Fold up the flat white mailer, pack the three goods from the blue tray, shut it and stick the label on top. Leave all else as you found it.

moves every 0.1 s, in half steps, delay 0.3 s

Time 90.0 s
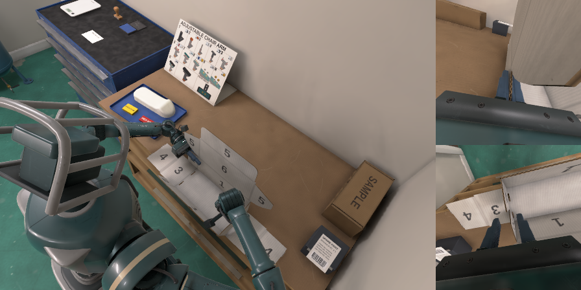C553 R527732339512598513428500569033e544676261 L497743407570520432431498428002e386720426

R493556492518500483500
R494566495516500485500
R500566503513500490500
R508566509508500493500
R513562512e504516515
R513550512
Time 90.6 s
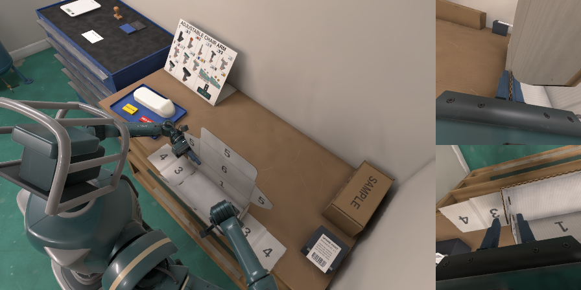C553 R526741338521595521428501569033e543680257 L497743407570520432431498428002e386720426

R513534512
R514518515
R520506520
R525508524
R525508524
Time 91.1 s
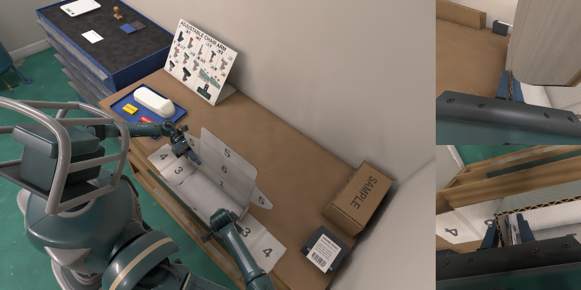C553 R529756341524594525428501569033e543685260 L497743407570520432431498428002e386720426

R523510522
R523512522
R514510515
hold
hold
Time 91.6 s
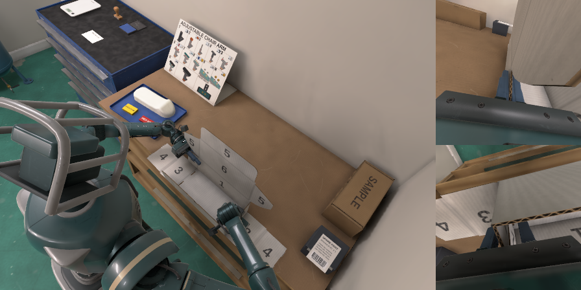C553 R534756347523594524428500569033e544685265 L497743407570520432431498428002e386720426

hold
R498504496
R496504495501500498467
hold
hold
R500506497
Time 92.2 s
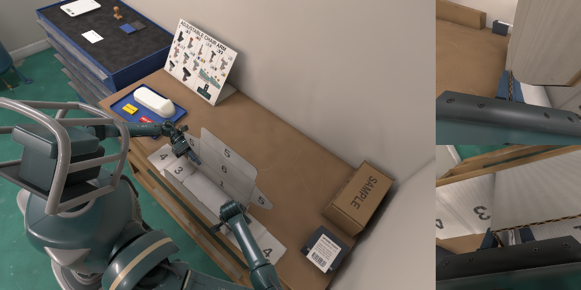C553 R536757349523594524427500569033e544686266 L497743407570520432431498428002e386720426

hold
hold
hold
hold
L501508496500502503525
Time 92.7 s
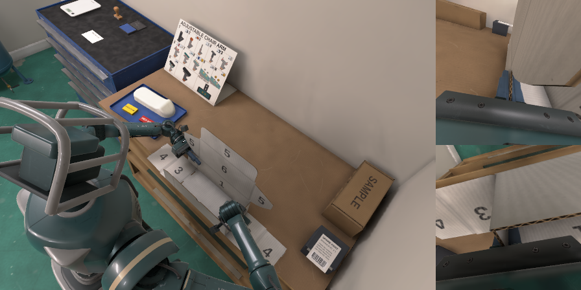C553 R536756349524594524427500569003e544686266 L497743407570520432431498428002e386720426

hold
L501500498500500500500
hold
hold
R500506497500500500500
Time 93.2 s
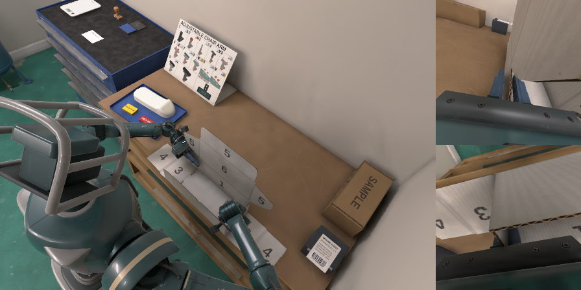C553 R536756349524594525427500569002e544686266 L497744406570521431430497428022e386720426

L488504513506500505500
L461512536516500512500
L442518554523500520500
L436520559524500521500
L442514534518500516500
L450508490508500509500
